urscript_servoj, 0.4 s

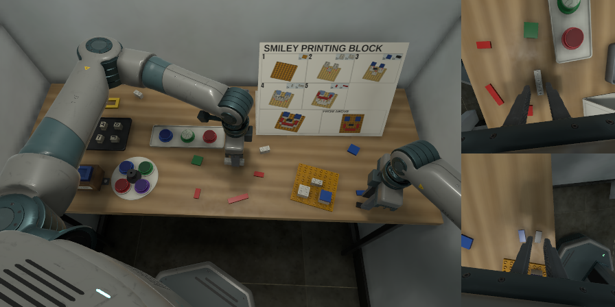R joints 91 44 -106 100 -92 74 -51, 614 -262 49, 0 1 -100, -95 -30 0, 25. L joints 82 34 -94 114 80 -85 20, 529 127 50, 0 0 -100, 87 49 0, 34. Torso joints 688. Base. Camera 175 -113 878, 38 28 -88, 55 -83 -3
servoj([1.5904, 0.7667, -1.8517, 1.7409, -1.6034, 1.2975, -0.8965]) # right
rq_move(206) # right
servoj([1.4270, 0.5954, -1.6443, 1.9944, 1.3930, -1.4801, 0.3513]) # left
rq_move(186) # left
set_torso([0.688])
set_base([0.000, 0.000, 0.0000])

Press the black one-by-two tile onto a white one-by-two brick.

servoj([1.5757, 0.7671, -1.8563, 1.7382, -1.6195, 1.2815, -0.9029]) # right
